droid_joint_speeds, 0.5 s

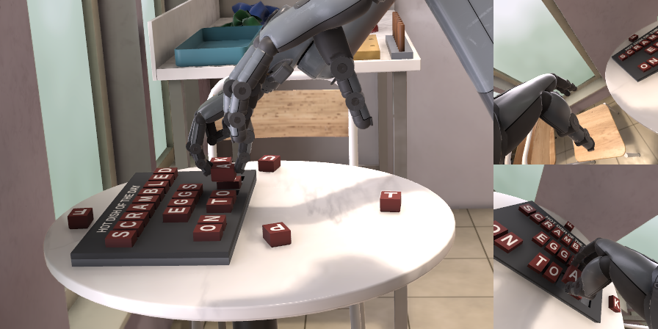R joints 30 90 -67 119 23 -38 82, 525 -342 66, 2 0 -100, 100 -8 2, 31, tips 17 22 123, 26 70 124, 6 69 125, -13 42 57. L joints 9 -2 -33 139 -20 -115 23, 426 100 236, 0 0 -100, -100 0 0, 96, tips 17 13 122, 29 -106 123, 6 -107 125, -18 -107 121. Torso joints 605. Base. Camera 468 872 419, 2 -96 -28, -100 0 -6

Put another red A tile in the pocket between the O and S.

[-0.04, -0.10, -0.01, -0.08, -0.09, -0.05, 0.06, 0.84, 0.000, 0.000, 0.000, 0.000, 0.000, 0.000, 0.000, 0.000, 0.000, 0.000, 0.000, 0.000, 0.00, 0.00, 0.00, 0.00, 0.00, 0.00, 0.00, 0.00, 0.000, 0.000, 0.000, 0.000, 0.000, 0.000, 0.000, 0.000, 0.000, 0.000, 0.000, 0.000, 0.000, 0.000, 0.000, 0.000]
